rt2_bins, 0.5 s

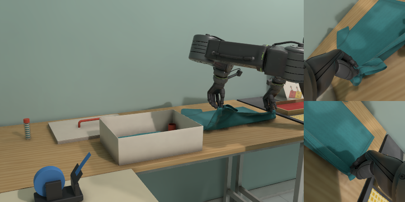R 539 -176 49, -37 0 -93, 93 -1 -37, 0, tips 14 40 102, 18 49 107, 4 45 105, -10 40 102, -24 41 92. L 542 129 104, -37 1 -93, -93 1 37, 0, tips 13 -35 103, 18 -48 105, 3 -48 104, -10 -44 102, -23 -45 92. Base. Camera -622 994 492, 88 -40 -25, -41 -91 0

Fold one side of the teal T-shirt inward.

0 134 127 128 129 141 128 255 128 128 128 128 128 128 128 128 128 128 128 128 128 128 128 145 127 126 128 133 128 255 128 128 128 128 128 128 128 128 128 128 128 128 128 128 128 128 128 128
